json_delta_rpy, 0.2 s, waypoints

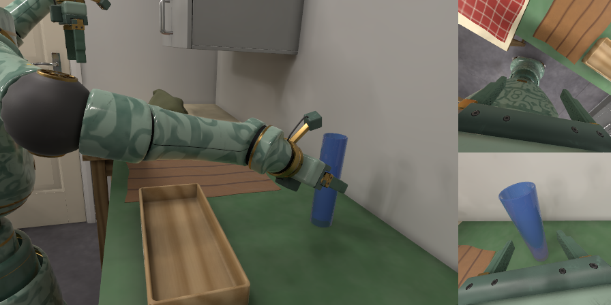R 629 -572 114, 89 2 -46, 1 -100 -1, 86. L 282 -46 316, 0 0 -100, 0 -100 0, 110. Base. Camera 126 -930 357, 56 76 -32, 82 -58 6

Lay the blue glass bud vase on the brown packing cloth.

{"right": {"position": {"x": 22.1, "y": -0.6, "z": -11.1}, "rotation": {"roll": -0.1, "pitch": -0.1, "yaw": -0.2}}, "left": {"position": {"x": -0.1, "y": 0.0, "z": 0.0}}, "base": {"forward": 0.2, "left": 0.0, "turn_left": 0.0}}
